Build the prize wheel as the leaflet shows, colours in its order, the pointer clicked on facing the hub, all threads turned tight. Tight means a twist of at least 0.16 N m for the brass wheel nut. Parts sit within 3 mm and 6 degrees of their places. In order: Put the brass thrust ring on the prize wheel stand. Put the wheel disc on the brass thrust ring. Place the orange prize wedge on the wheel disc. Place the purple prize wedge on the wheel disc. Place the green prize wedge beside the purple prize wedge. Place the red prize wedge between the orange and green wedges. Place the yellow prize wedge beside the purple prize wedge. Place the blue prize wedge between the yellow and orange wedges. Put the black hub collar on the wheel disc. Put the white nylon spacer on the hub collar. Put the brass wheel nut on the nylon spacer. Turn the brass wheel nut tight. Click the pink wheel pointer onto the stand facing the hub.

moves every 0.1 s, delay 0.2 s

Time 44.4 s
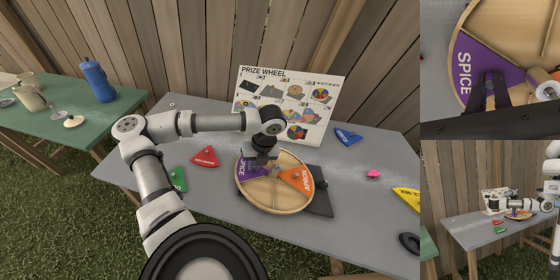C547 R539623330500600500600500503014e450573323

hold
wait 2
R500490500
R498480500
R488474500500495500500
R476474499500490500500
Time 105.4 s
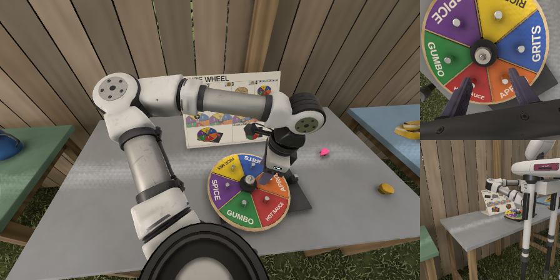C547 R542604313491600503530500595058e458545322

R558509499500499498500
R558509499
R558508499500499498500
R558508499
R558509499500500498500
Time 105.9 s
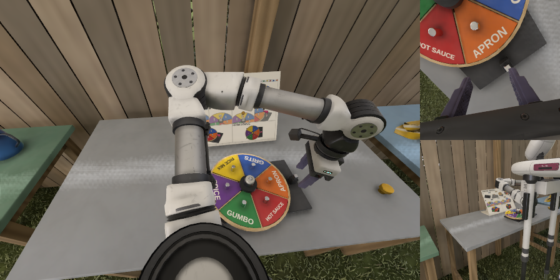C547 R573608312492600502529500596058e490546331

R558509499500500498500
R558509499500499498500
R558509499500499498500
R558509500
R558509500500500498500
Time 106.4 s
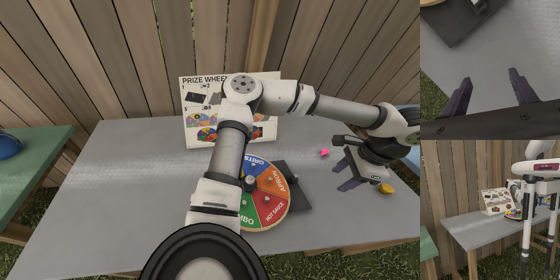C547 R605612312494600501527501596058e520550330

R558509500500499497500
R558509500
R557508500501499498500
R554508500501500498500
R542506500500500498500
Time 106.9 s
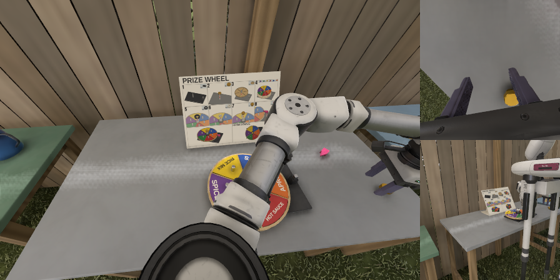C547 R636617311497600500526501597058e549557319

R527505501
R514502502
R505501502501500499500
hold
hold
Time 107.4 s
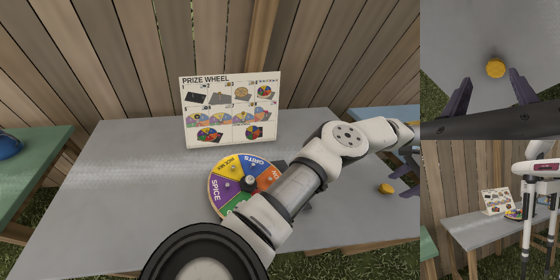C547 R655620310499600499526501597058e566563304

R500506503
R500513506
R500521507
R500524505
R500520503
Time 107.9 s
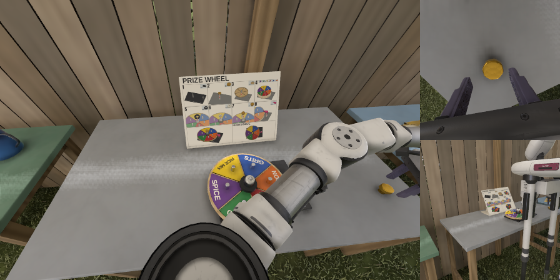C547 R656623312499600500526500597058e566565305

R500512501500500500467
R500505500
R500503500
hold
hold
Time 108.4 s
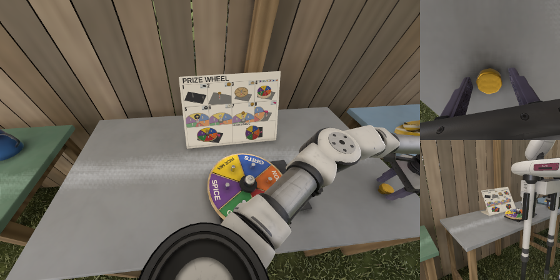C547 R656631313499600500526500597058e567569305

hold
hold
hold
hold
R497492500500498500500
R492484500500495500500
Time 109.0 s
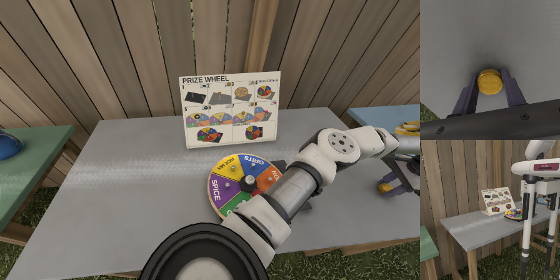C547 R656631313499600500526500597036e567569305

R478479500500487499500
R463479500500478499500
R451482501500471500500
R445485500499467501500
R442487499499466500500
